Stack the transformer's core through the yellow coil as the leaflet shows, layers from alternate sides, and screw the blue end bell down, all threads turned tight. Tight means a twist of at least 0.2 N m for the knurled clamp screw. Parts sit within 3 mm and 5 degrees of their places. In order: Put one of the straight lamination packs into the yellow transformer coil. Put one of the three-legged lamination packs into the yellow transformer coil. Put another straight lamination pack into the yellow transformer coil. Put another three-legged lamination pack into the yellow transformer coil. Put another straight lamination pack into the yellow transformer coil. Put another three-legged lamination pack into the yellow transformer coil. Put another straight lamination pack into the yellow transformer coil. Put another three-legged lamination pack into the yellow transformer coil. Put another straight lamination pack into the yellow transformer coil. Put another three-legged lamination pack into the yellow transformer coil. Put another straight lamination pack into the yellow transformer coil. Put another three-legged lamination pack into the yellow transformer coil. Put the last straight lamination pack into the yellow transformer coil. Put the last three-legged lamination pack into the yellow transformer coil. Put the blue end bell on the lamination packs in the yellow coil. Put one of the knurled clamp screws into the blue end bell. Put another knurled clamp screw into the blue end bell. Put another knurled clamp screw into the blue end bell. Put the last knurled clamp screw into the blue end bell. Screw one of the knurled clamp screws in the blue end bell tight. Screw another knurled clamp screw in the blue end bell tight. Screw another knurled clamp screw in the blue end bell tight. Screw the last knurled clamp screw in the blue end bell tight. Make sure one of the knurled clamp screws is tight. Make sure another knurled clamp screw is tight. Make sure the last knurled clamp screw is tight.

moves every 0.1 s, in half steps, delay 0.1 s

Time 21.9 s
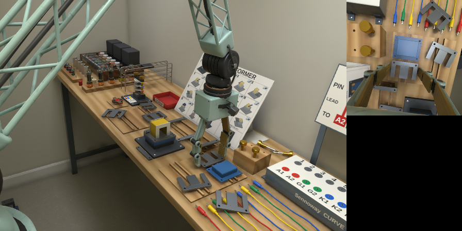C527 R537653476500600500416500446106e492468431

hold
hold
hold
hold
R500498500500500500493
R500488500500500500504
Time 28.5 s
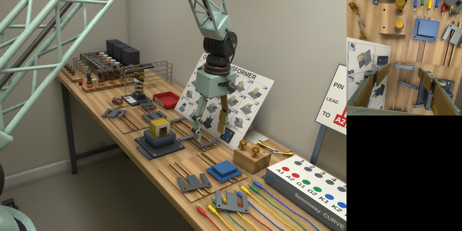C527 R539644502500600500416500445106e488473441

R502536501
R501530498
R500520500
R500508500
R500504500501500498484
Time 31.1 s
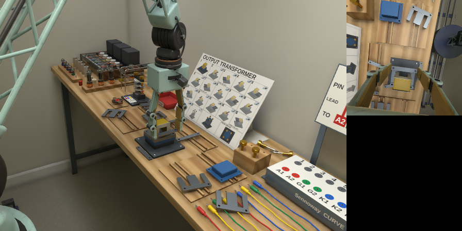C527 R497638495501600500416501445095e463456438

hold
R495508509
R490516515
R490520515
R493516509
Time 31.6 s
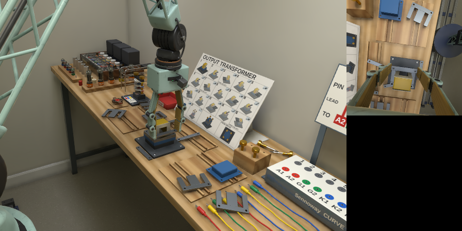C527 R497639496500600500416500445095e463457440

R496508505501502498500
hold
hold
hold
R500500500500500500510
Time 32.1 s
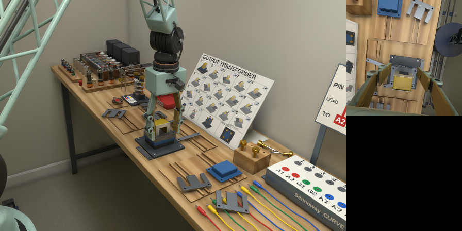C527 R496642498501600500416501446095e463459442

hold
hold
hold
R500498500
R502486501
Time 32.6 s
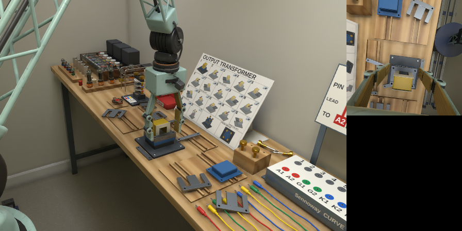C527 R496642498501600500416501446106e463459442

R499470504
R496448518
R493434535
R487432569
R481440599499498502500
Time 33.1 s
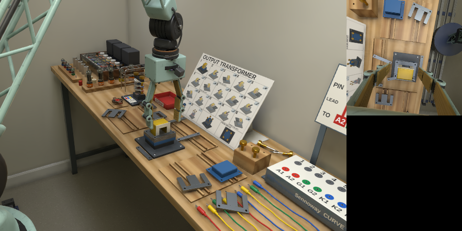C527 R495632502501600500416501446106e459454438

R476462621
R476482628
R475504633
R473524631
R475548623
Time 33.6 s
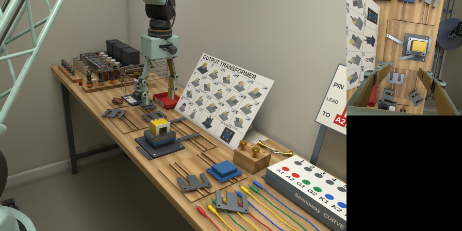C527 R489622532500600498416499446106e453462451

R478566610
R485578580
R490578551507500501500
R496562525
R500542510
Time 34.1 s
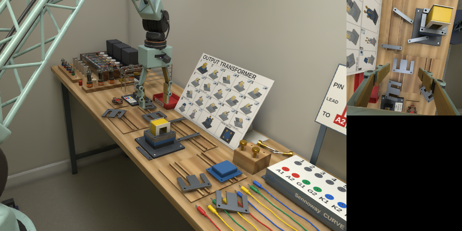C527 R484640557500600498416499446106e453482470

R499522502
hold
hold
hold
R500510500
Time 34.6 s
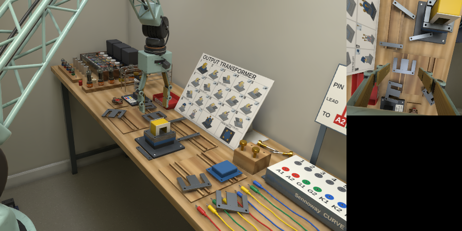C527 R484644558500600500416500445106e453485472

R500518500
R500530500
R500534500
R500530500
R500522500
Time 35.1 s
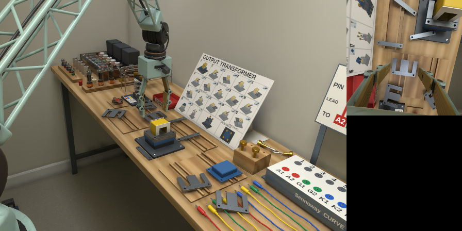C527 R484650558500600500416500445106e454488474

R500510500
R500504500501500498484
hold
hold
hold
